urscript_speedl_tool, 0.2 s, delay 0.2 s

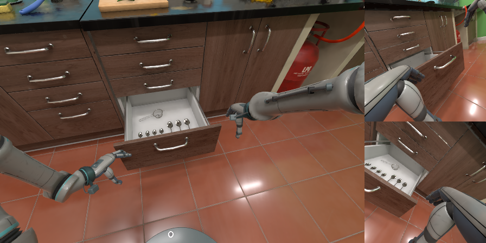R 211 487 430, 0 100 0, -12 0 99, 93, tips 15 -10 122, 21 103 119, 4 105 123, -13 105 119, -28 101 98. L -246 622 303, 46 88 16, -18 27 -95, 93, tips 15 10 122, 21 -103 119, 4 -105 123, -13 -106 119, -28 -102 98. Camera 811, 0 74 67, 100 0 0

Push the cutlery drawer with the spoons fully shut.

speedl(in_tool([0.000, 0.000, 0.000, 0.00, 0.00, 0.00]), a=5) # right
rq_move(0) # right
set_thumb([0.000, 0.000, 0.000]) # right
set_index([0.000, 0.000, 0.000]) # right
set_middle([0.000, 0.000, 0.000]) # right
set_ring([0.000, 0.000, 0.000]) # right
set_little([0.000, 0.000, 0.000]) # right
speedl(in_tool([0.013, -0.022, 0.082, 0.44, 0.07, -0.08]), a=5) # left
rq_move(0) # left
set_thumb([0.000, 0.000, 0.000]) # left
set_index([0.000, 0.000, 0.000]) # left
set_middle([0.000, 0.000, 0.000]) # left
set_ring([0.000, 0.000, 0.000]) # left
set_little([0.000, 0.000, 0.000]) # left
